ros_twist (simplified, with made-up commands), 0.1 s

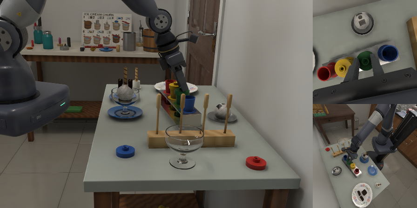R 525 247 117, 35 19 -92, 46 -89 -1, 30. Camera 702 -731 395, -25 91 -33, 96 27 4

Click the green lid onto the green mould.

twist: {linear: {x: -0.052, y: -0.103, z: 0.113}, angular: {x: 0.00, y: 0.00, z: -0.25}}
gripper: {position: 0.035}
